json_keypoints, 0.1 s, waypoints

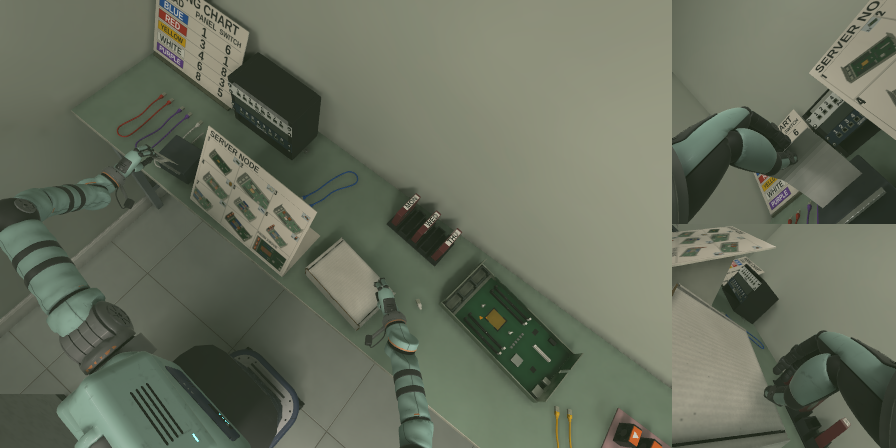R 579 -98 976, 34 41 -85, 54 65 53, 15, tips 13 24 104, 17 52 105, 4 52 105. L 389 665 1042, 73 13 -68, -67 -10 -74, 0, tips 13 -38 103, 17 -46 104, 4 -46 105. Base. Camera 197 -113 2149, 35 19 -92, 67 -73 10
{"right": {"points": [538.6, -147.2, 1078.0, 569.5, -110.0, 966.8, 588.8, -86.9, 985.5], "thumb": [13.0, 24.2, 104.5], "index": [17.4, 52.2, 105.4], "middle": [3.6, 52.4, 105.3]}, "left": {"points": [301.6, 648.9, 1123.5, 382.0, 664.1, 1035.0, 395.3, 666.1, 1049.8], "thumb": [13.0, -37.7, 103.3], "index": [17.4, -46.1, 104.5], "middle": [3.9, -46.0, 104.6]}, "base": [0.0, 0.0, 0.000]}

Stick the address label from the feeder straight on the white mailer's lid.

{"right": {"points": [539.0, -147.6, 1074.0, 573.1, -105.6, 966.3, 585.2, -91.2, 978.0], "thumb": [13.1, 30.6, 104.5], "index": [17.4, 44.3, 105.5], "middle": [3.6, 44.4, 105.4]}, "left": {"points": [261.7, 592.7, 1174.8, 351.0, 596.8, 1094.2, 363.6, 594.5, 1110.7], "thumb": [14.1, -48.3, 98.5], "index": [16.8, -38.4, 101.4], "middle": [4.1, -41.0, 102.2]}, "base": [0.1, 0.0, 0.000]}
